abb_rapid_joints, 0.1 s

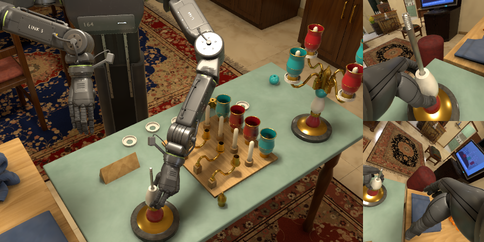R joints 109 22 -109 97 68 -68 83, 575 -26 369, 0 0 -100, 100 0 0, 81, tips 13 -10 103, 18 89 104, 3 90 105, -11 90 102, -24 88 86. L joints 69 29 -100 57 82 -17 46, 672 128 128, 2 -49 -87, -100 -4 0, 45, tips 13 -10 105, 20 -68 105, 5 -68 105, -8 -36 47, -19 -35 42. Torso joints 819. Base. Camera 1412 151 1090, -74 6 -67, 9 100 -1
T_ROB_R: MoveAbsJ [108.9,21.8,-108.9,97.2,68.4,-67.9,82.5], vmax, fine, tool0;
T_ROB_R: g_MoveTo 80.6;
T_ROB_R: Set_thumb [12.5,-10.4,103.3];
T_ROB_R: Set_index [17.7,89.0,104.3];
T_ROB_R: Set_middle [3.3,89.6,105.3];
T_ROB_R: Set_ring [-10.5,89.9,102.2];
T_ROB_R: Set_little [-23.7,87.8,85.8];
T_ROB_L: MoveAbsJ [68.7,28.5,-100.0,57.2,81.9,-17.0,45.7], vmax, fine, tool0;
T_ROB_L: g_MoveTo 45.3;
T_ROB_L: Set_thumb [12.7,-10.0,104.6];
T_ROB_L: Set_index [20.2,-68.2,105.3];
T_ROB_L: Set_middle [5.5,-67.6,105.2];
T_ROB_L: Set_ring [-8.3,-35.9,46.6];
T_ROB_L: Set_little [-18.6,-34.9,42.4];
Set_torso [819.2];
Set_base [0.0,0.0,0.0];

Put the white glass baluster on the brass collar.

T_ROB_R: MoveAbsJ [108.8,21.8,-108.9,97.1,68.4,-67.8,82.4], vmax, fine, tool0;
T_ROB_L: MoveAbsJ [68.6,28.4,-100.0,56.8,81.8,-17.0,45.8], vmax, fine, tool0;
T_ROB_L: g_MoveTo 54.1;
T_ROB_L: Set_thumb [12.7,-4.0,104.6];
T_ROB_L: Set_index [20.2,-74.2,105.3];
T_ROB_L: Set_middle [5.5,-73.6,105.2];
T_ROB_L: Set_ring [-8.4,-35.3,46.9];
T_ROB_L: Set_little [-18.6,-34.9,43.4];
Set_base [0.0,-0.1,0.0];
